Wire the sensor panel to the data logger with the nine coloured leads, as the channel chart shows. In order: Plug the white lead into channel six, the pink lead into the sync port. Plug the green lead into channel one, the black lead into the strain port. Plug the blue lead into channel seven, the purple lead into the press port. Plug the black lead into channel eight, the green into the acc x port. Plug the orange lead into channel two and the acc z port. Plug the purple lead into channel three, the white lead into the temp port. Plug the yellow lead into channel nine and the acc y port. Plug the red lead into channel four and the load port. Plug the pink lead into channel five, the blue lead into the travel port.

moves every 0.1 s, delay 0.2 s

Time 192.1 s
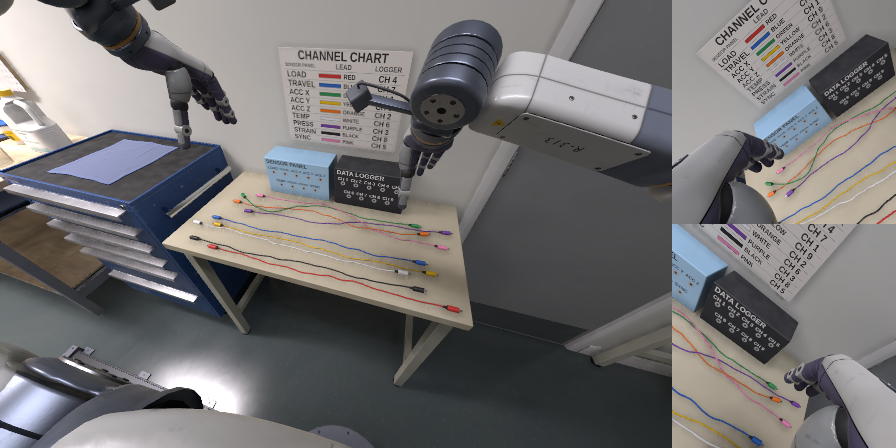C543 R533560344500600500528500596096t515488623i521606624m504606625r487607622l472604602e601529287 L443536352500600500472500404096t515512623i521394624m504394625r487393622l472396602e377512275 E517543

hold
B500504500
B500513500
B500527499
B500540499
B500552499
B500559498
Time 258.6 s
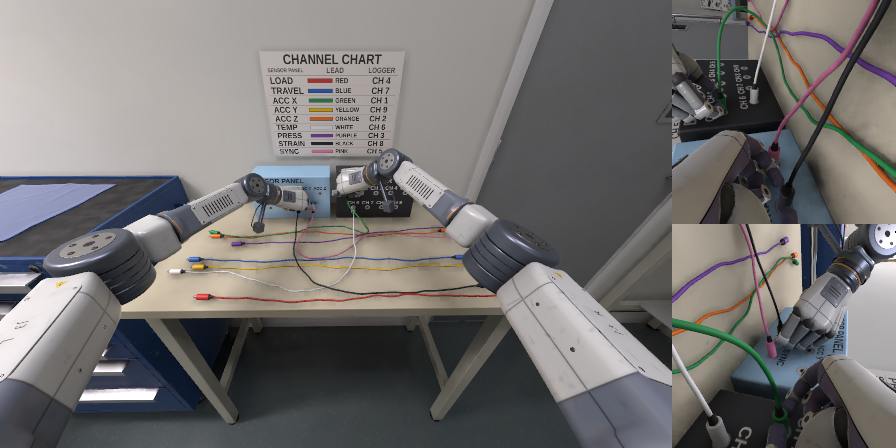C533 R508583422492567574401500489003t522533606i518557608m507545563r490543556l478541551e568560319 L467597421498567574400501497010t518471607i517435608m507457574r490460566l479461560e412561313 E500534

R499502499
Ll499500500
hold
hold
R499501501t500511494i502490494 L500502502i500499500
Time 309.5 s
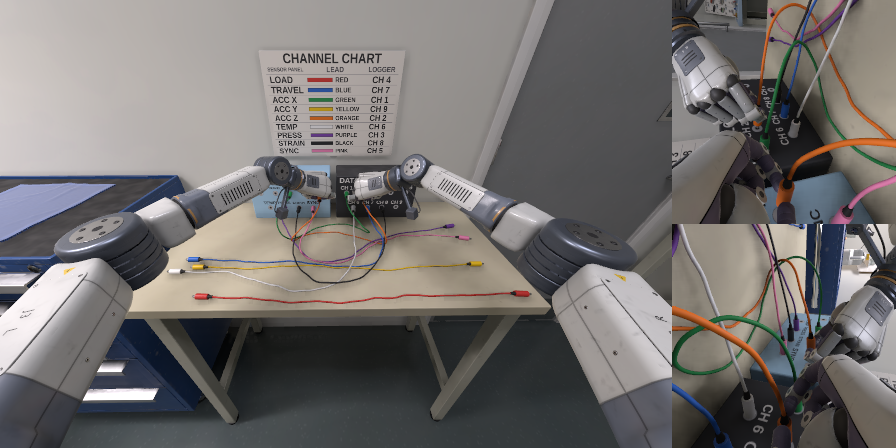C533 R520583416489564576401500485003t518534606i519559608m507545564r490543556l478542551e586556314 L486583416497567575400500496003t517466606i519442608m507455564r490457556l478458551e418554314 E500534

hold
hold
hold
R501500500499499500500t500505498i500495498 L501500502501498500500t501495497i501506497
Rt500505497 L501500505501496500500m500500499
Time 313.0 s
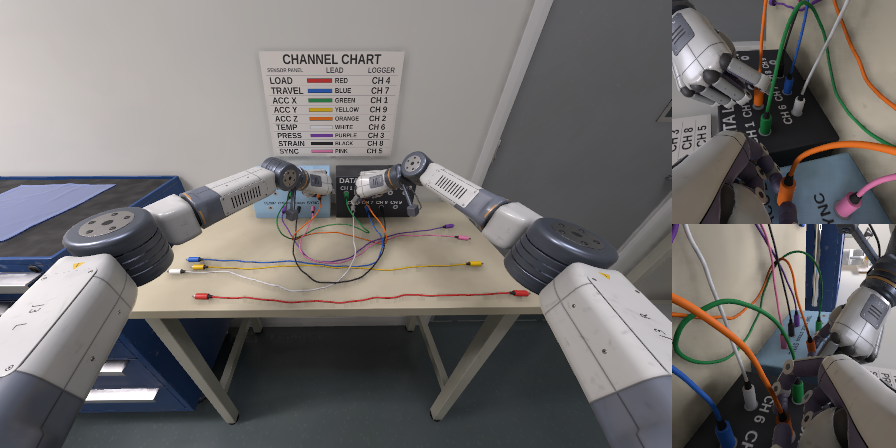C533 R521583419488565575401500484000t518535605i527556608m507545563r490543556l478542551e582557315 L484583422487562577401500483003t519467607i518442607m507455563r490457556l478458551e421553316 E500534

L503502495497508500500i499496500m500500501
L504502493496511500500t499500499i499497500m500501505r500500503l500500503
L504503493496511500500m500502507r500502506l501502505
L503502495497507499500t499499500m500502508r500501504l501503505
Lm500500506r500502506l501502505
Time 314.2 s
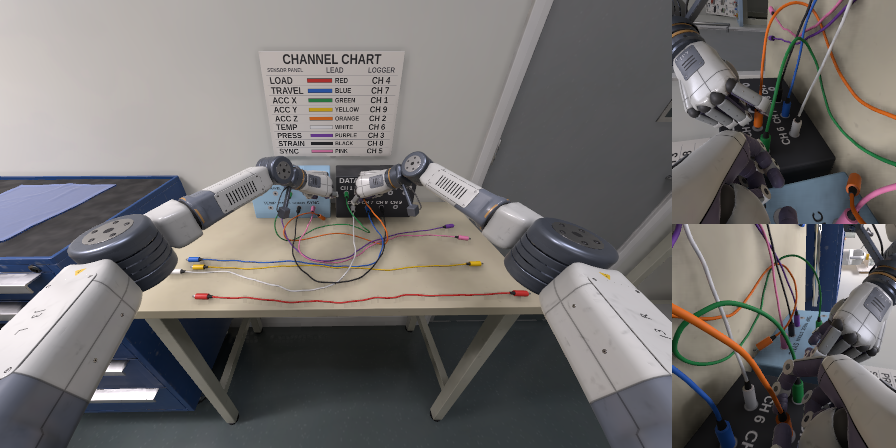C533 R521583419488565575401500484000t518535605i527556608m507545563r490543556l478542551e582557315 L487583418499567574400500498009t518471606i518436607m507457574r490460566l478461559e421556316 E500534

hold
hold
hold
R496500502
R495499501t501517491i494486491
R495499502t502518491
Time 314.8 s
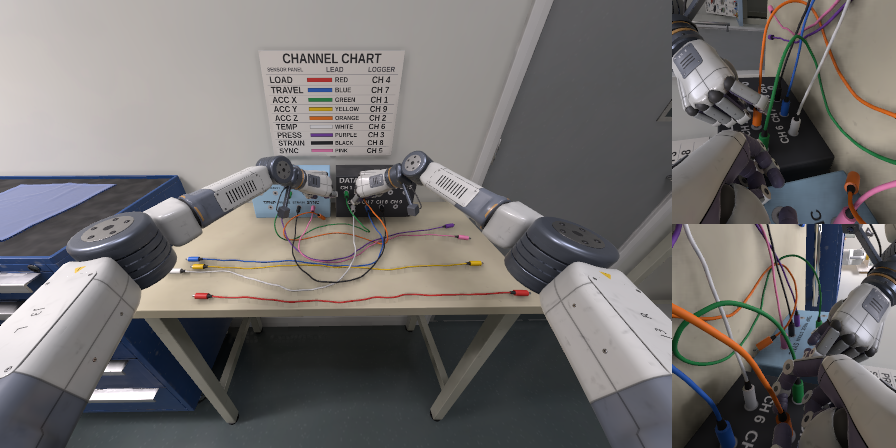C533 R521583419488565575401500484000t518535605i527556608m507545563r490543556l478542551e582556315 L487583419499567574400500498009t518471606i518436607m507457574r490460566l478461560e421555316 E500534

Rt502518490i496484489
R499500506i501481486
R500500507
R501500509
R502499510
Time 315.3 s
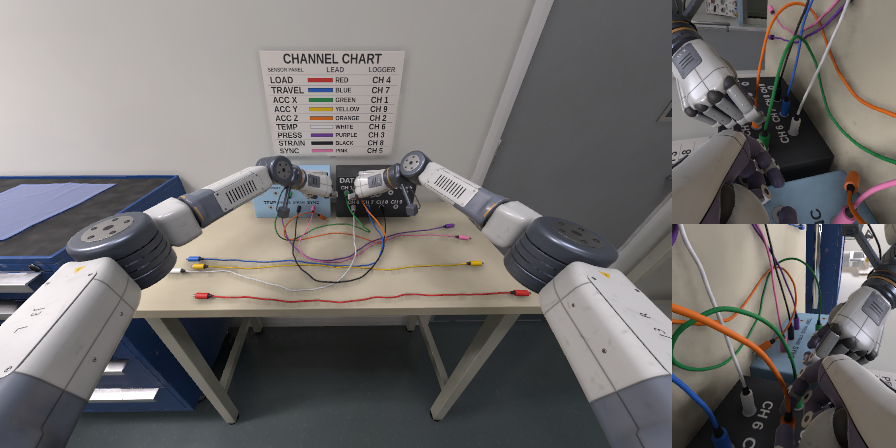C533 R520583418488566574401500483001t516536605i519559609m507545563r490543556l478542551e582556316 L487583419499567574400500498009t518471606i518436607m507457574r490460566l478461560e421555316 E500534

hold
R503500511
hold
R504500512
hold
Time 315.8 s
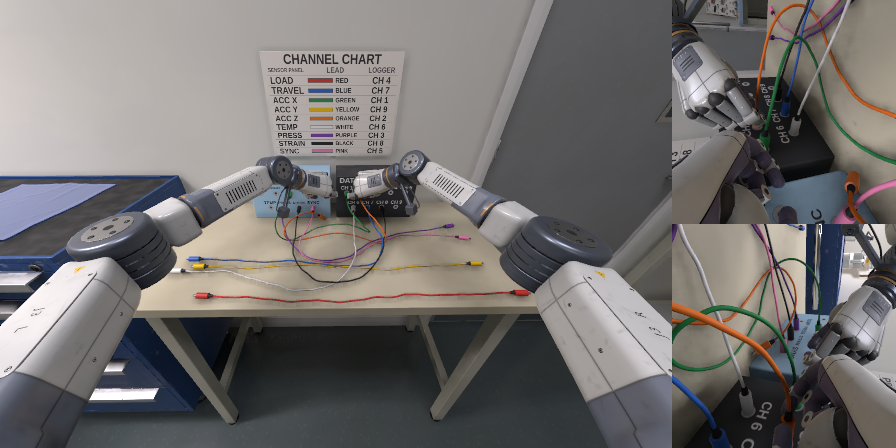C533 R519583419487566574401500483002t518535605i518559608m507545563r490543556l478542551e581557316 L487583419499567575400500498009t518471606i518436607m507457574r490460566l478461560e421555316 E500534

R504500512
R504500513
hold
R505500514
R505501514
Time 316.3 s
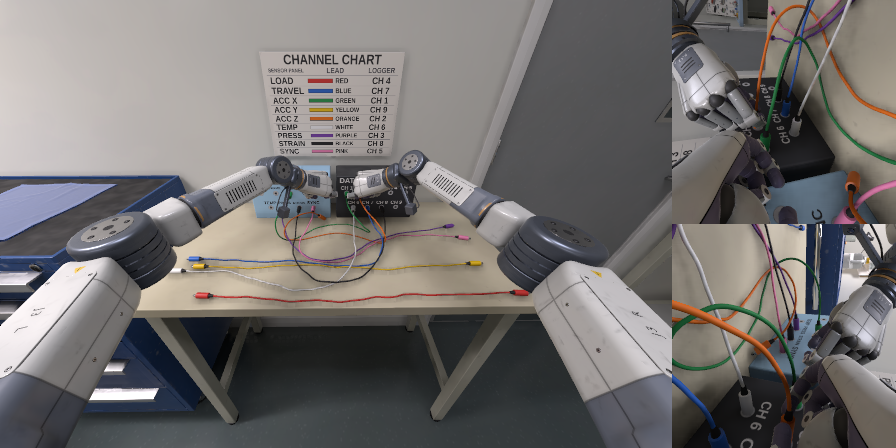C533 R519583420487566574402500483002t519535604i518560608m507545563r490543556l478542551e580557317 L487583419499567575400500498009t518471606i518436607m507457574r490460566l478461560e421555317 E500534

R506501515
R506501515
R503502512t500513494i503487493
Rt500512495
R503501510
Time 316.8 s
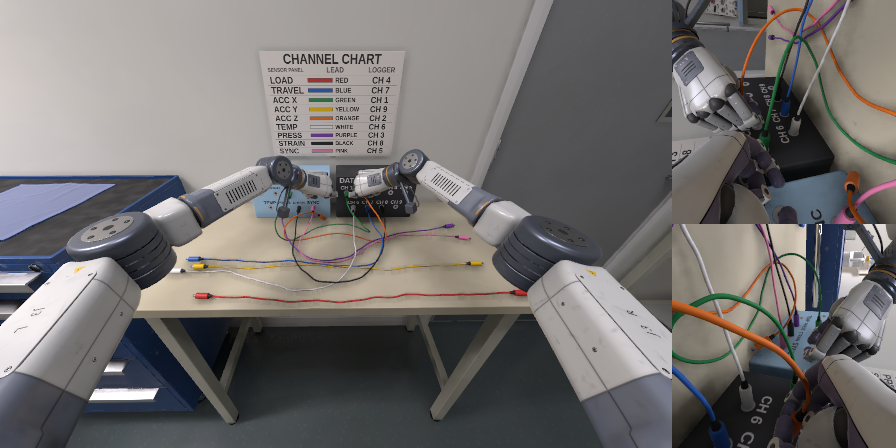C533 R520583421487566574401500483000t520541601i520552604m507545561r490543556l478542551e578557317 L487583419499567574400500498009t518471606i518436607m507457574r490460566l478461560e421555316 E500534

R503501511
R503501512
hold
R504501513
hold
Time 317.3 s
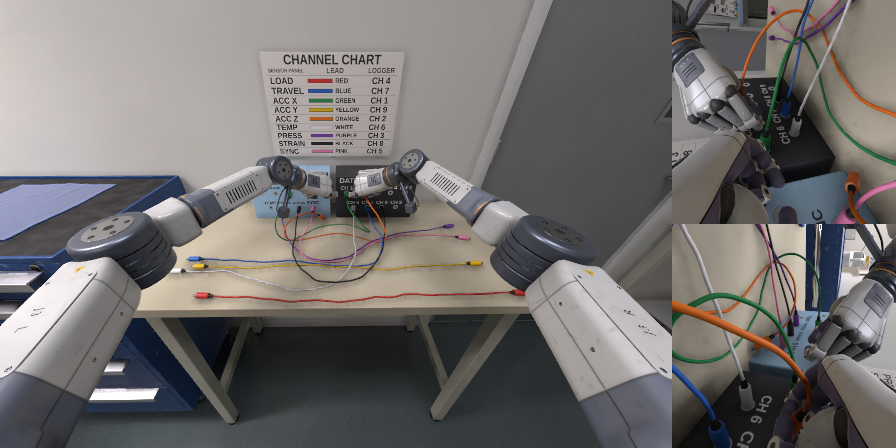C533 R520583421487566574401500483000t521541602i519553604m507546561r490543556l478542551e577557318 L487583419499567575400500498009t518471606i518436607m507457574r490460566l478461560e421555317 E500534

R502500509
R501500505
R500500505
Rt500513494
hold
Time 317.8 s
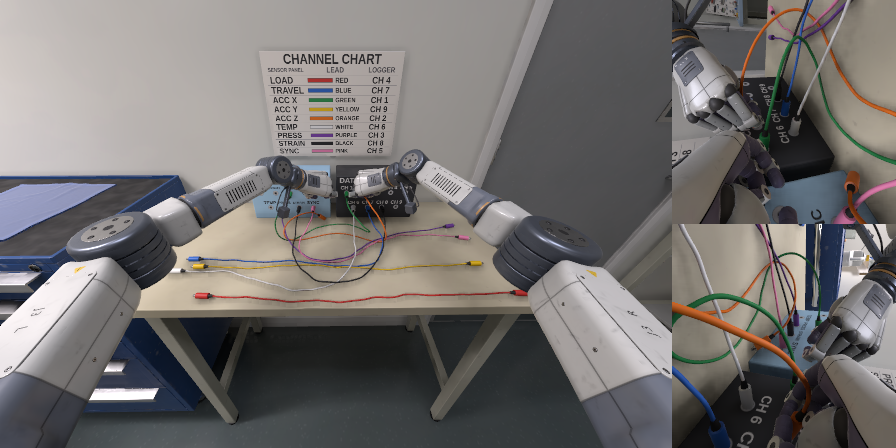C533 R520583421488565575401500483000t521541602i519552605m507545562r490543556l478542551e578557317 L487583419499567574400500498009t518471606i518436607m507457574r490460566l478461560e421555316 E500534

hold
Ri503486492
R501499504t499511494i502488493m500500502r500500501
R500499501t498502500i501497498r500498503l500500502
R500499500t497493503i498508502m500497507r500497506l501497505
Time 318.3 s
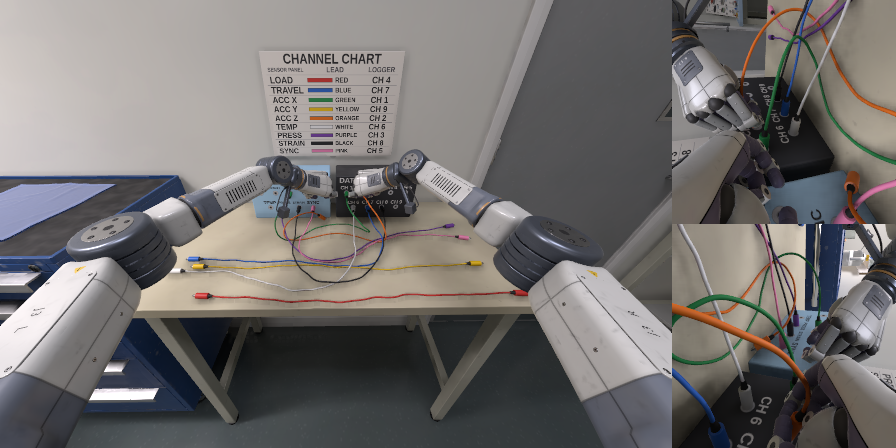C533 R520583421487566574401500483000t521541603i519552605m507545562r490543556l478542551e578557317 L487583419499567574400500498009t518471606i518436607m507457574r490460566l478461560e421555316 E500534

R499499500500500500500t497489504i498512502m500498510r500498508l500498505
Rt497487504i498513502m500499511l500499503
Rt498491502i498510501m499501509r500500504l500500502
Rt499497500i499503500m500501504r500500502
Ri500499500m500501500l500500502
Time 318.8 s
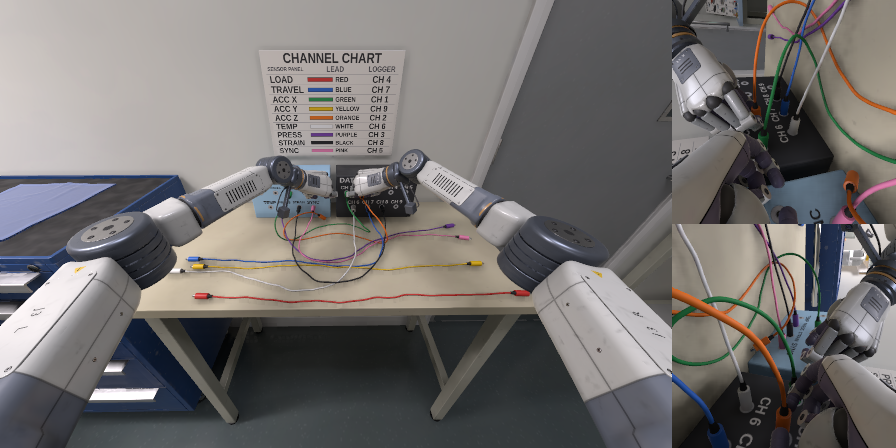C533 R520583420488565575401500484009t518530607i518564608m507543573r490540564l478539556e580557316 L487584419499567574400500498009t518471606i518436607m507457574r490460566l478461560e421555315 E500534

R500500500500502500500t500501499m500500499e502495499 Le500501500
R500500500499506500500l500500502
R499501499499509500500i500499500l501500501
R498501498499510500500
R499501499499509500500
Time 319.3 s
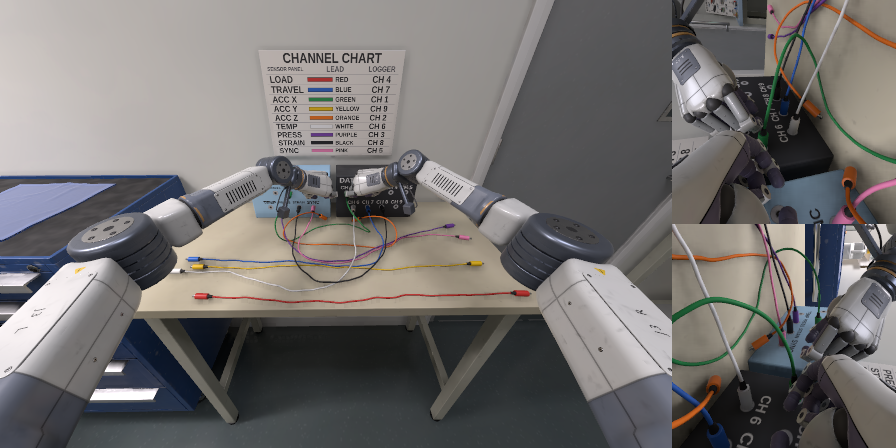C533 R520583420491566575401500489011t517529606i518565608m506544575r490540566l478539559e580555316 L487584419499567574400500498009t518471606i518436607m507457574r490460566l478461560e421555315 E500534

hold
hold
hold
R500499497t500499500i500502500 L500498498t500501500i500499500
R500496493500499499500 L499496494500501501500
R502492486502495499500 L496492487502506501500
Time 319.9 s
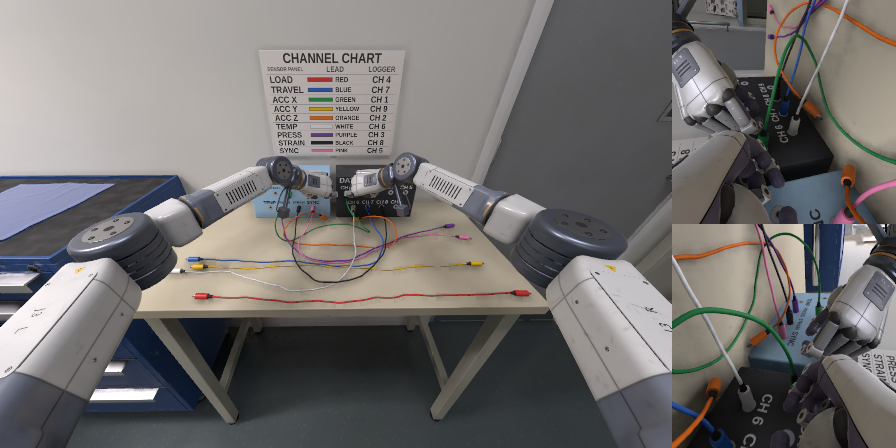C533 R520583419498567574400500498010t517529606i518564608m506543574r490540566l479539559e582553315 L487584419499567574400500498009t518471606i518436607m507457574r490460566l478461560e421555315 E500534

R506489481504489499500 L493490481504511501500
R511493478505485499500 L487493480505515502500
R514497479505483498500 L483498482505517502500
R517503481505482498500 L479503486505518502500
R518505483505481498500e517513491 L478505488505518502500
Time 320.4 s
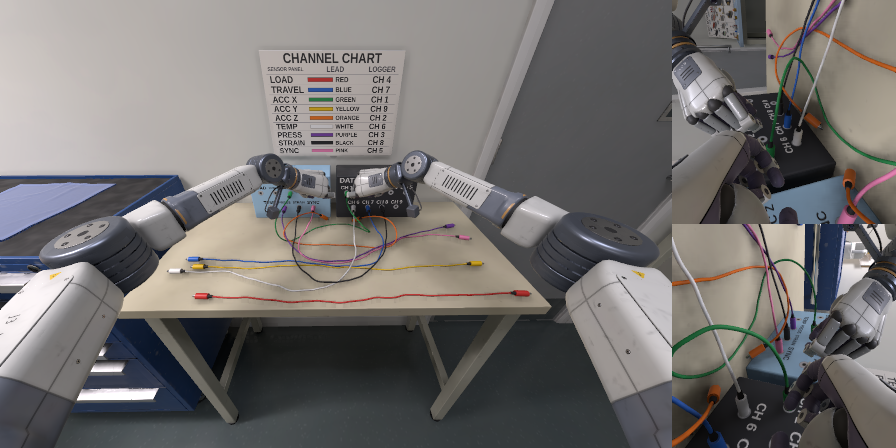C533 R521580413490564577401502486011t517528606i518566608m506543574r490540566l479539559e591553312 L485580412507563577401498510011t518472606i518435607m507457574r490460566l478461560e413556313 E500534

R519508484505481498500e514512492 L476507490505518502500
R520509486506482498500 L476509492505518502500
R518515491506482498500 L479513495506519502500
R515520497505482498500 L482517498506518502500
R508523503504484498500 L489522501505516502500
